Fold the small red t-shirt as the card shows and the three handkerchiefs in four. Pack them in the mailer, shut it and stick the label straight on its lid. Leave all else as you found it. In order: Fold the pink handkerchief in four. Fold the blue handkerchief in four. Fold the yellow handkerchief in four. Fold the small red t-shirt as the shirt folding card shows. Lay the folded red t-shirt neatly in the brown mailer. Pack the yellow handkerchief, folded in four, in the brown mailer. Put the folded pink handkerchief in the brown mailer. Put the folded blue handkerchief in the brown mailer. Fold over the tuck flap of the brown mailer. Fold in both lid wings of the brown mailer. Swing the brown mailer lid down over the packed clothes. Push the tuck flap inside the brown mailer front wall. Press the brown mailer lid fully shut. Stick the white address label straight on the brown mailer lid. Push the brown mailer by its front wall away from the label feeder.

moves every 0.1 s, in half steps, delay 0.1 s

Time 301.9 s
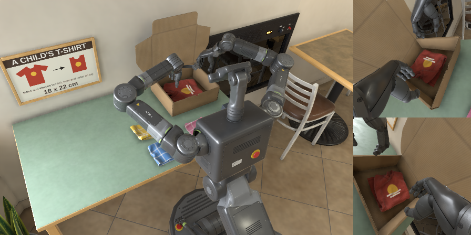C545 R548739589500600500413500549041t514519624i521574625m504574625r487575622l472577609e643708557 L509740555500600502496502400039t515480624i521426625m504426625r488426621l472424609e454699471

L482516553511486501500t500498500i500501500m500501500r500505500l500505500
L482522558513486502500t500492498i500504499m500503499r500504500
L480526562514484501500t500496500i500504500m500505500r500504500l500504500
L479530564516482500500r500505500l500505500
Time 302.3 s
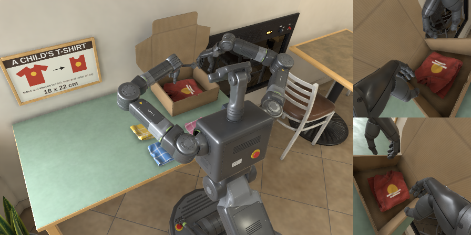C545 R548739589500600500413500549041t514519624i521574625m504574625r487575622l472577609e643708557 L505745568499599510506511401028t515473623i521430625m504430625r488432621l472429609e457702476

L477536565517480501500t500497501i500505501m500506500r500505500l500505500e521522530
L477540562517480504500t500498500m500505500r500505500l500505500
L479544561517482504500t500495500i500506500m500505500r500505500l500506500
L480552560515482502500i500506500m500505500r500505500l500506500
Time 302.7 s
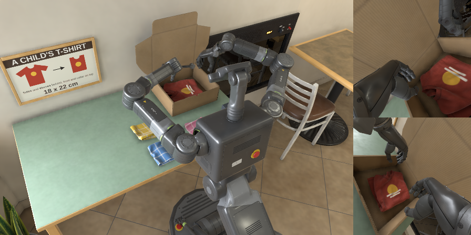C545 R548739589500600500413500549041t514519624i521574625m504574625r487575622l472577609e643707557 L500753583495598521520522404020t516471624i521435626m504436625r488438622l472436609e462708483

L480558557515482502500t499497500i500506500m500505500r500505500l501506500
L481562548517482504500t499497500i500506500m500505500r500505500l501506500
L482560540514484504500t500496500i500506500m500505500r500505500l500506500e527542525
L485556532510490502500t500496500i500506500m500505500r500505500l500505500
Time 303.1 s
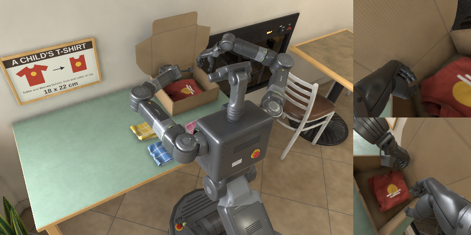C545 R548739589500600500413500549041t514519624i521574625m504574625r487575622l472577609e643708557 L496767595489595530531532410009t515467624i521443626m504442625r488444622l472444609e468718490

L487550525507494502500t500496500i500507500m500505500r500505500
L488548516t500496500m500505500l500502500
L488538510t500496500m500504500
L494522505t500495500
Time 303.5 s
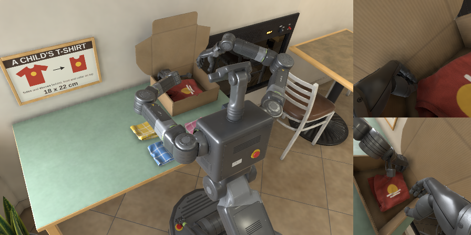C545 R548739589500600500413500549041t514519624i521574625m504574625r487575622l472577609e643707557 L493777599488594532533535412000t515462624i521449626m504449625r488449622l472447609e471725492

Lt500495500
L500498497t500498499i500502499
Lt501493497i499505498m500502499
Lt501494498i499504498
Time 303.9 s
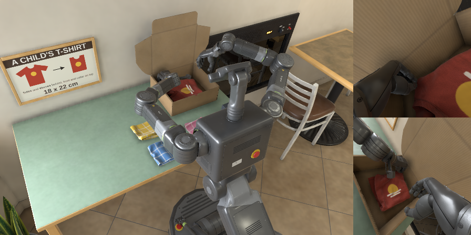C545 R548739589500600500413500549041t514519624i521574625m504574625r487575622l472577609e643707557 L493778600488594532533535412000t515459624i521449626m504450625r488449622l472447609e471726492

L499498498t500496499i500503499m500501499
L499502498i500503499
L502508499
L502510499
L500510500
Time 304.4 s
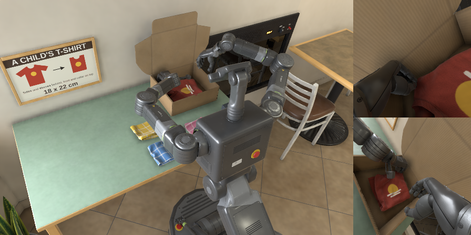C545 R548739589500600500413500549041t514519624i521574625m504574625r487575622l472577609e643707557 L493779600488594532533535412000t515459624i521449626m504451625r488449622l472447609e472727492

L499508498
L499510498t501492497i499508497m500503499r500504500l500504500
L499510498t502485494i499512495m500505498
L502510499t502485494
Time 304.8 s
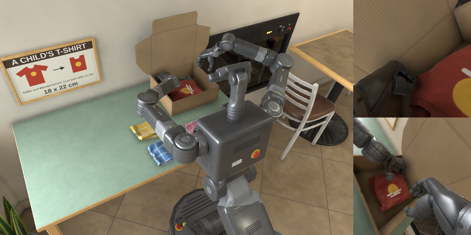C545 R548739589500600500413500549041t514519624i521574625m504574625r487575622l472577609e643708557 L493782600488594532533535412000t515458624i521450625m504451624r488451622l472449610e472729493

L502508499t502487495i498510496m501503499
L502508499m501503499e508500506
L502508499i498510496
L502508499t502487495
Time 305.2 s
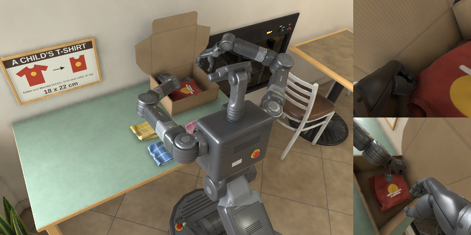C545 R548739589500600500413500549041t514519624i521574625m504574625r487575622l472577609e643707557 L493784601488594532533535412000t514457623i520450625m504452625r488453622l472451609e473729493

Lt503486495i499511496m500504498
L499496498t503484494i498512495m500505498
L499496498
Li500513495
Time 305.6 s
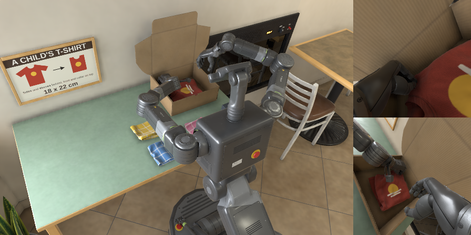C545 R548739589500600500413500549041t514519624i521574625m504574625r487575622l472577609e643708557 L494784601488594532533535412000t513457623i519450626m504452625r488453622l472451609e473729493

hold
L499498496
Lt503484493
Re497510503 L499500496t503483493i497512495m501505497e494508502
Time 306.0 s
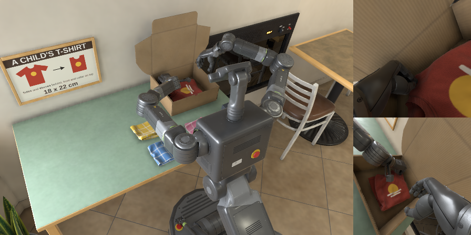C545 R548739589500600500413500549041t514519624i521574625m504574625r487575622l472577609e643707557 L493784601488594532533535412000t514457623i523452625m504452625r488453622l472451609e473729493

L501498492
L501498486t503483493
L501496483
L503498482
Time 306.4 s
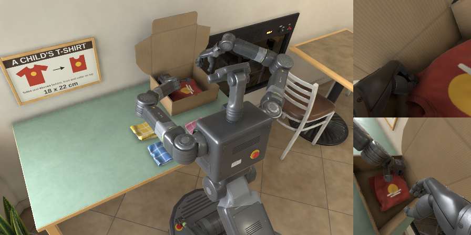C545 R548739589500600500413500549041t514519624i521574625m504574625r487575622l472577609e643709557 L494784599488594532533535412000t514455623i525454624m504452625r488453622l472451609e471730492

L504498483i495509496
L501498486
L501498486i496510495
L500498484
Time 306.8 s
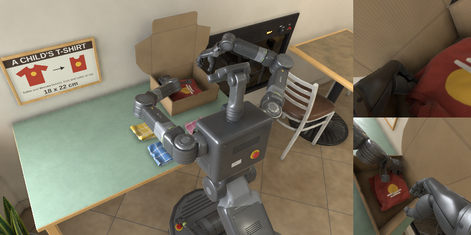C545 R548739589500600500413500549041t514519624i521574625m504574625r487575622l472577609e643709557 L494785596488594532533535412000t513455623i522452625m504451625r488453622l472451609e469730491

L501498483
L502498485
L502498485
L502498487
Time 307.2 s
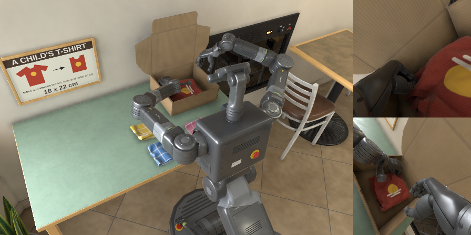C545 R548739589500600500413500549041t514519624i521574625m504574625r487575622l472577609e643709557 L495785593488594533533535412000t514454623i523452625m504451625r488453622l472451609e467730489

L501498492
hold
hold
L500498497
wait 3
L502498493
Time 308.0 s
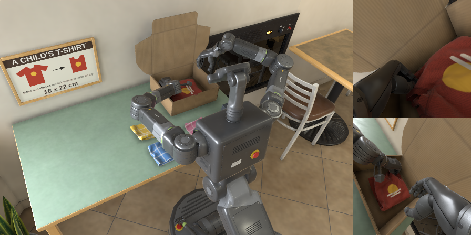C545 R548739589500600500413500549041t514519624i521574625m504574625r487575622l472577609e643709557 L495785592488594532533535412000t514454623i523452625m504451625r488453622l472451609e466730489

L504498489
L504498489
L504498489
hold
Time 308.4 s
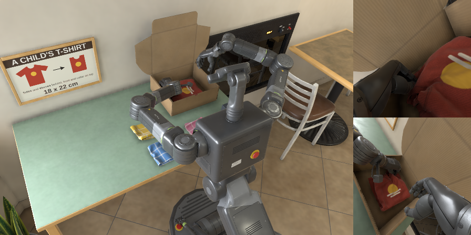C545 R548739589500600500413500549041t514519624i521574625m504574625r487575622l472577609e643709557 L496785590488594533533535412000t514454623i523452625m504451625r488453622l472451609e466730488

hold
hold
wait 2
L499484498
L497472500e501478504
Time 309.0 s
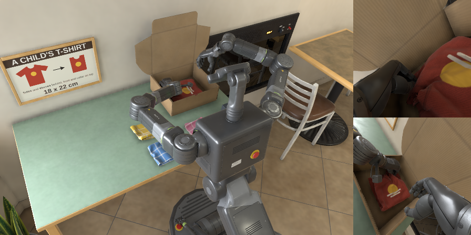C545 R548739589500600500413500549041t514519624i521574625m504574625r487575622l472577609e643709557 L496784590488594532533535412000t514454623i523452625m504451625r488453622l472451609e466730488

L497462500
L500462497497500500500
L502456493493500498500t503491496i497507497m500502498r500497500l500497500
L509456486488502495500t502499499i497501499m500499499r500496500l500495500
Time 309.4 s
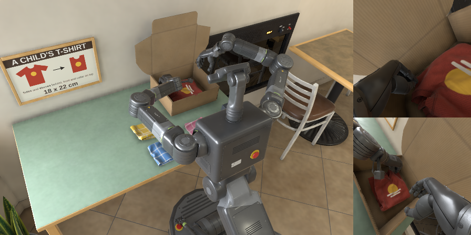C545 R548739589500600500413500549041t514519624i521574625m504574625r487575622l472577609e643709557 L496776590488595530533532411000t514454623i523452625m504451625r488452622l472451609e465724488

L516462478483502493500t501510502i499492501m500491500r500494499l500490500
L522474470482502494500t502506502i499495501m500496500r500495500l500495500
L525484468482502494500t502510502i500490501m500492501r500492500l501494500
L526492466482504494500t501503500i499496499m500498500r500495501l500497500e503482500
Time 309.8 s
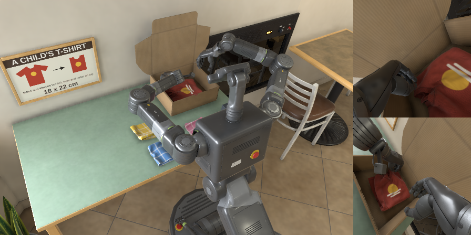C545 R548739589500600500413500549041t514519624i521574625m504574625r487575622l472577609e643709557 L500771584493598518533519408003t515462624i521444626m504444625r488445621l472443609e465719488

L527496464483504493500t500507500i500492499m500493500r500492500l500493500e503482500
L528498462485502495500t500501500i500499500m500499500r500498500l500498500e503488500
L525498465485502495500t500506500i500494500m500494500r500494500l500494500
L525498465486502496500t500503500i500498500m500498500r500497500l500497500
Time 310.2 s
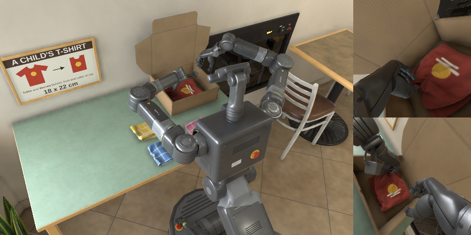C545 R548739589500600500413500549041t514519624i521574625m504574625r487575622l472577609e643709557 L507771577497600506531507405013t515467624i521439626m504439625r488439621l472437609e465716488

L522496468489502496500t500508500i500493500m500492500r500492500l500492500
L519498473492502497500t500512500i500489500m500489500r500490500l501490500
L510498484495500497500t500511500i500489500m500489500r500489500l500489500
hold
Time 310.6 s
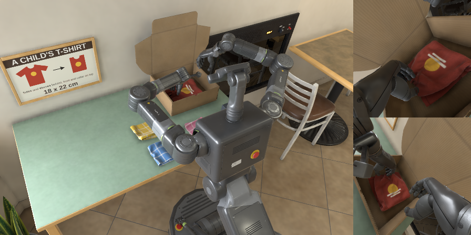C545 R548739589500600500413500549041t514519624i521574625m504574625r487575622l472577609e643709557 L511770571500600500531500405036t515478624i521428625m504428625r488428621l473426610e465715488

L500498497
hold
L500498497i500501500m500501500r500501500l500501500
L502504490
L502510485t500498500i500502500m500502500r500502500l500502500
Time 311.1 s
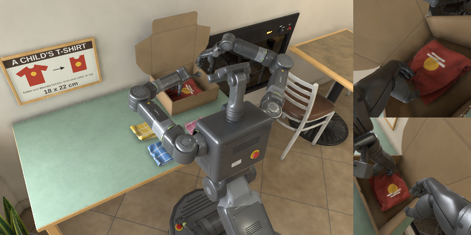C545 R548739589500600500413500549041t514519624i521574625m504574625r487575622l472577609e643709557 L511771571500600500531500405041t515481624i521425625m504426625r488425621l472423609e465715488

L503516482t501495500r500502500
L504520480t500498500i500502500m500502500
L504522486500502500500t500497500i500502500r500502500l500502500
L501524492t500492498i500505499m500503499
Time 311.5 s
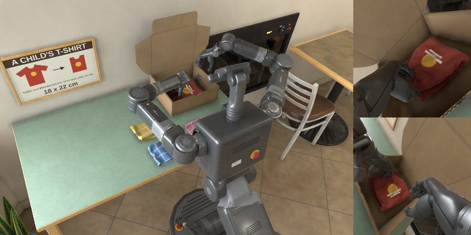C545 R548739589500600500413500549041t514519624i521574625m504574625r487575622l472577609e643709557 L512775568500600500531500405035t515478624i521428625m504428625r488427621l472425609e464718487

L499526496t499500500i500501500m500501500
L499526496t500502500e503510503
L500522497
L500518497i500499500
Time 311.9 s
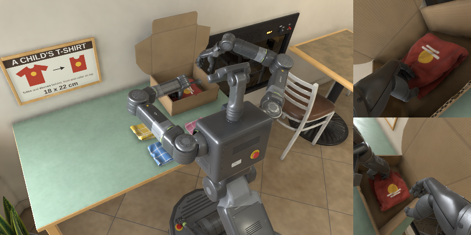C545 R548739589500600500413500549041t514519624i521574625m504574625r487575622l472577609e643709557 L512781567500600499530499405032t515477624i521429625m504429625r488428621l472426609e464720487

hold
L499502498
hold
hold
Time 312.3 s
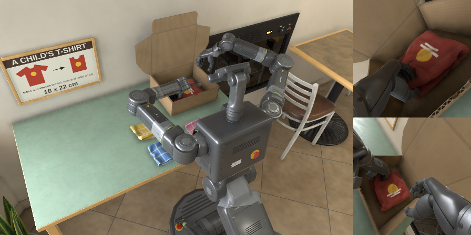C545 R548739589500600500413500549041t514519624i521574625m504574625r487575622l472577609e643709557 L512783567500600500530500405034t515478624i521429625m504429625r488428621l472426609e464721487

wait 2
L502498493
L504498489
L504498486
L504498486
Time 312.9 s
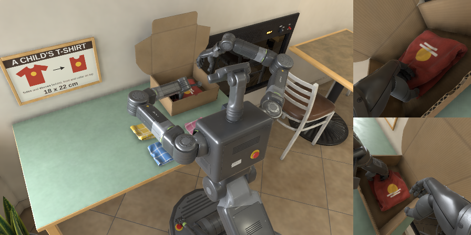C545 R548739589500600500413500549041t514519624i521574625m504574625r487575622l472577609e643709557 L512783566500600500530500405034t515478624i521428625m504429625r488428621l472426609e463721487

L504498486
L504498486
L504498486
L505500488
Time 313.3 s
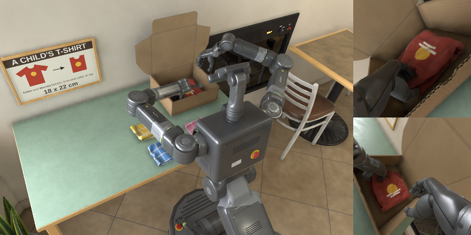C545 R548739589500600500413500549041t514519624i521574625m504574625r487575622l472577609e643709557 L513783563500600500530500405034t515478624i521428625m504429625r488428621l472426609e463721486

hold
hold
L499498496m500499500
hold
Lt500498500i500502500m500503500r500502500l500503500
